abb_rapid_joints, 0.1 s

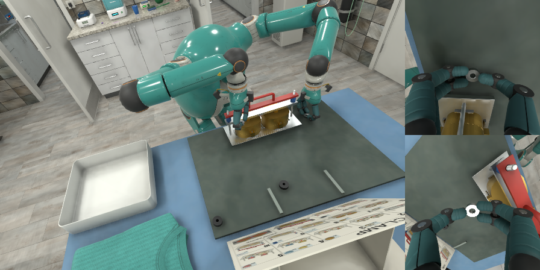R joints 126 89 -79 121 114 -94 -58, 410 -249 155, 1 1 -100, -47 88 0, 15, tips 0 -18 129, 12 14 131, -12 15 131. L joints 124 48 -96 96 -75 75 40, 502 57 15, -2 0 -100, 86 -50 -2, 16, tips 0 18 129, 12 -15 131, -12 -14 131. Torso joints 400. Base. Camera 801 -671 686, -60 39 -70, 67 72 -18
T_ROB_R: MoveAbsJ [126.0,89.3,-78.6,121.1,113.9,-93.6,-57.6], vmax, fine, tool0;
T_ROB_R: g_MoveTo 15.5;
T_ROB_R: Set_thumb [0.0,-18.1,129.2];
T_ROB_R: Set_index [11.5,14.4,130.6];
T_ROB_R: Set_middle [-11.5,14.6,130.7];
T_ROB_L: MoveAbsJ [124.0,48.0,-95.5,95.8,-75.0,74.6,40.4], vmax, fine, tool0;
T_ROB_L: g_MoveTo 15.5;
T_ROB_L: Set_thumb [0.0,18.2,128.9];
T_ROB_L: Set_index [11.5,-14.5,130.6];
T_ROB_L: Set_middle [-11.5,-14.4,130.8];
Set_torso [399.5];
Set_base [0.0,0.0,0.0];

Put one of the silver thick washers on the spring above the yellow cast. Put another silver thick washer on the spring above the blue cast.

T_ROB_R: MoveAbsJ [128.3,91.7,-72.9,129.0,120.9,-96.5,-70.8], vmax, fine, tool0;
T_ROB_R: g_MoveTo 1.0;
T_ROB_R: Set_thumb [0.0,-7.4,123.8];
T_ROB_R: Set_index [11.5,5.3,125.7];
T_ROB_R: Set_middle [-11.5,5.6,125.8];
T_ROB_L: MoveAbsJ [124.0,47.9,-95.5,95.8,-75.0,74.6,40.4], vmax, fine, tool0;
T_ROB_L: g_MoveTo 0.8;
T_ROB_L: Set_thumb [0.0,9.0,123.8];
T_ROB_L: Set_index [11.5,-5.6,126.3];
T_ROB_L: Set_middle [-11.5,-5.4,125.7];
Set_base [0.0,-0.1,0.0];
